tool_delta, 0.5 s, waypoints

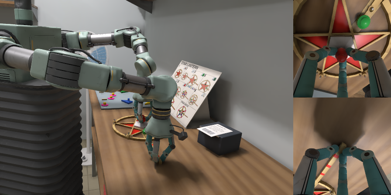R 61 402 663, 0 100 0, -96 0 -28, 7, tips 0 -17 146, 6 6 143, -6 6 143. L 3 374 936, 0 100 0, -24 0 -97, 19, tips 0 17 145, 16 -10 145, -15 -7 146. Base. Camera 418, 2 28 96, 100 -6 0

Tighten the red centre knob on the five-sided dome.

R500500500500500500493t501513494i493489493m505494496 L500501499500500520485t500486493i483518488m522502489 B500500500
